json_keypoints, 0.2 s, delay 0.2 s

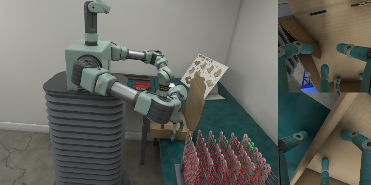R 479 -120 18, 0 -3 -100, 1 100 -3, 76, tips 0 -46 147, 39 23 146, -39 24 147. L 421 58 50, -3 -3 -100, 96 29 -4, 51, tips 0 35 138, 28 -16 135, -29 -16 136. Base. Camera 288 -1049 661, 0 91 -41, 100 3 7
{"right": {"points": [478.6, -115.6, 138.4, 478.1, -167.6, 20.1, 479.4, -71.8, 16.8], "thumb": [0.0, -46.4, 146.5], "index": [39.3, 22.8, 146.5], "middle": [-39.1, 24.3, 146.5]}, "left": {"points": [424.7, 61.6, 169.6, 454.6, 67.9, 48.2, 386.7, 47.6, 51.2], "thumb": [0.0, 34.5, 137.9], "index": [28.4, -16.4, 135.5], "middle": [-28.8, -16.4, 135.6]}, "base": [0.0, 0.0, 0.000]}

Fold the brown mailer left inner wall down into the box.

{"right": {"points": [478.5, -115.2, 128.2, 478.0, -168.7, 10.9, 479.5, -74.4, 5.9], "thumb": [0.0, -46.6, 146.5], "index": [35.8, 25.9, 148.3], "middle": [-38.7, 23.5, 147.3]}, "left": {"points": [436.3, 114.0, 199.4, 448.7, 108.5, 79.5, 422.9, 102.6, 80.0], "thumb": [0.0, 23.9, 131.3], "index": [13.6, -7.9, 125.7], "middle": [-14.0, -8.3, 126.3]}, "base": [0.1, 0.0, 0.000]}
